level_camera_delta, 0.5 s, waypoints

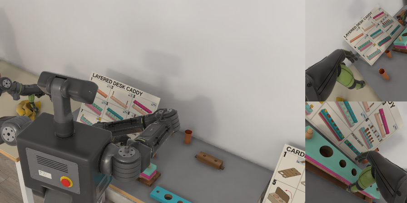R -92 1228 1369, 19 98 -4, 54 -7 84, 88, tips 15 -5 124, 24 97 126, 6 98 126, -10 42 60, -22 40 55. L -479 1118 1577, 32 94 16, -78 35 -52, 70, tips 15 -5 124, 24 -89 125, 6 -90 125, -10 -40 66, -21 -39 59. Base. Camera 1300, 3 57 82, 100 -4 0

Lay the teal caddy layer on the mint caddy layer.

R547437475501500503499t500500500i500500500m500500500r500498506l501499504 L500500500500500500501t500501500i500500500m500500500r500499500l500500500 B500500500
